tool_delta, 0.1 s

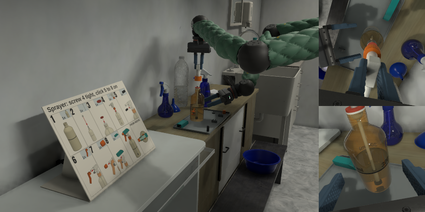R 254 434 1579, -93 37 -2, -2 0 100, 94. L 199 247 1577, 0 100 0, -95 0 30, 17. Base. Camera 535, 0 28 96, 100 0 0

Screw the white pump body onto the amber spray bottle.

R500500500 L500500500500500500483 B500500500
